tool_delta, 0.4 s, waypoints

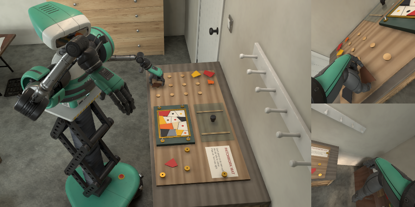R -152 680 784, 0 100 0, 88 0 -47, 96, tips 15 -12 123, 21 106 124, 4 106 125, -13 107 122, -28 104 102. L -34 1283 1651, 0 100 1, -99 0 10, 37, tips 15 -10 124, 15 -82 125, 6 -43 71, -10 -41 64, -21 -39 57. Base. Camera 1319, -2 66 75, 100 4 0

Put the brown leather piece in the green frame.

R500500500 L530488452500500517497t500498500i500502500m500500500r500500500l500500500 B500500500
